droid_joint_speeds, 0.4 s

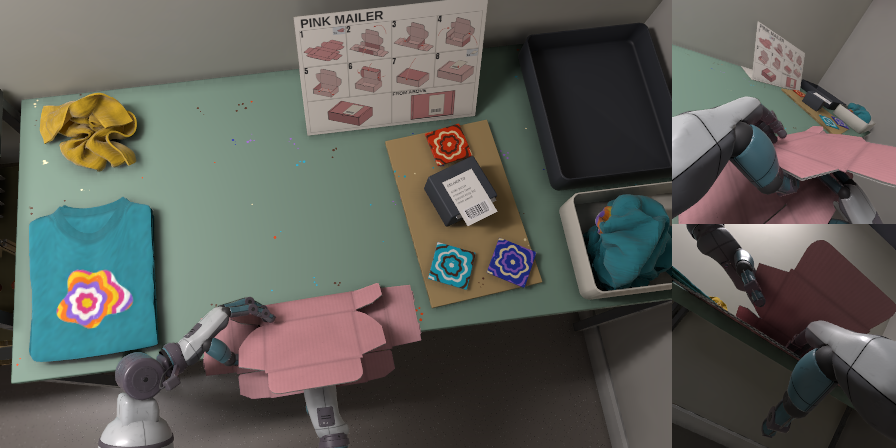R joints 37 24 -58 104 -64 -58 88, 662 10 741, 77 0 -64, 64 1 77, 119, tips 21 -13 152, 30 129 154, 6 130 155. L joints 43 24 -10 90 84 -66 5, 718 116 840, -24 -83 -51, -95 31 -5, 71, tips 21 -12 153, 30 -103 155, 6 -104 154. Torso joints 462. Base. Camera 557 -27 2106, 30 -4 -95, -13 -99 0

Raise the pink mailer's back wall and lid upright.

[0.00, 0.00, 0.00, 0.00, 0.00, 0.00, 0.00, 0.33, 0.009, 0.071, 0.010, -0.001, -0.020, 0.003, 0.000, 0.000, 0.000, 0.00, 0.00, 0.00, 0.00, 0.00, 0.00, 0.00, 0.53, 0.000, -0.001, -0.003, 0.000, 0.000, 0.000, 0.000, 0.006, -0.001, 0.000, 0.000, 0.000, 0.000]
